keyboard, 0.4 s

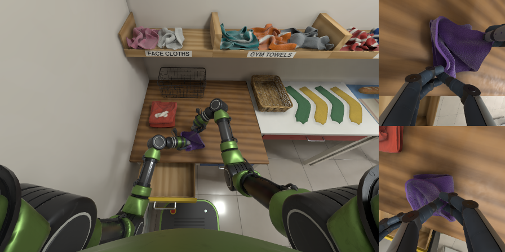R 47 778 466, -17 98 4, 93 15 34, 0, tips 0 -5 145, 12 3 147, -12 5 147. L -25 804 372, 30 92 27, 93 -34 13, 0, tips 0 1 144, 12 -5 148, -12 -4 145. Base. Head 0 57. Camera 1639, 0 84 54, 100 0 0

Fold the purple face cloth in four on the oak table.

R> a1 r1 L> d2 f20 w1
